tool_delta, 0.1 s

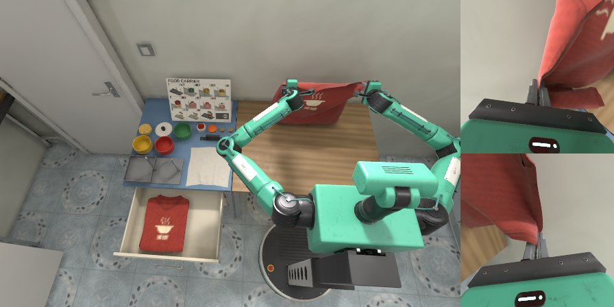R 644 1011 892, 4 43 90, 2 -90 43, 4. L 256 993 908, 5 43 90, -3 90 -43, 3. Base. Camera 1625, -4 89 45, 100 5 0

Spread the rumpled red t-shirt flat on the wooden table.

R500474490500500500496 L500527490500500500497 B500500500
